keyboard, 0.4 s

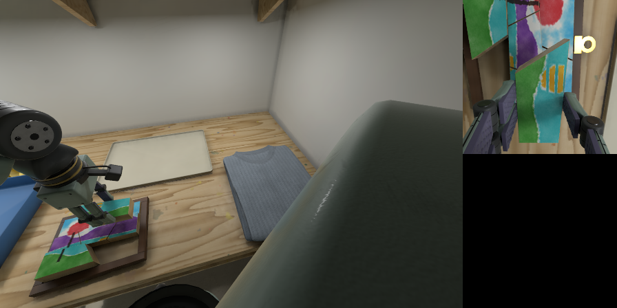R -309 372 202, -8 99 8, -27 -10 96, 47. Base. Camera 489, 0 69 73, 100 0 0

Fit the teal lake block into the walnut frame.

> d12 f20 s50 k3 q2 l3 x9
